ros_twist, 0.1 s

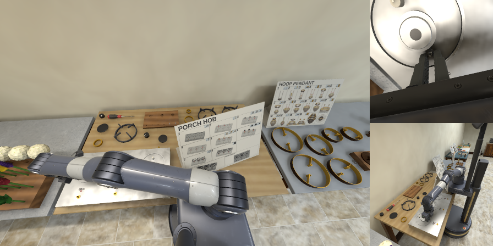R 213 669 79, 0 0 -100, -20 -98 0, 12. Base. Camera 13 150 778, 59 -5 -81, -9 -100 0

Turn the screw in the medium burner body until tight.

twist: {linear: {x: 0.005, y: -0.011, z: 0.001}, angular: {x: -0.01, y: 0.00, z: 2.22}}
gripper: {position: 0.012}
cmd_vel: {linear: {x: 0.000, y: 0.000}, angular: {z: 0.00}}
